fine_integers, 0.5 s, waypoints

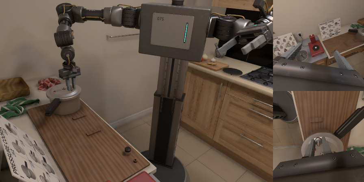R 349 -502 1043, 1 0 -100, 93 -37 0, 23. L 520 280 1422, 59 -62 -51, -80 -52 -30, 110. Base. Camera 1240 214 1584, -84 -30 -45, -35 93 5
34922,-50222,104318,25944,17685,86,2325,51973,28042,142170,21324,-14083,14133,11000,0,0,0

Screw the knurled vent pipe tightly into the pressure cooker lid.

31260,-58556,104724,24017,20207,89,0,51950,28042,142174,21336,-14083,14138,11000,-2,-1,0
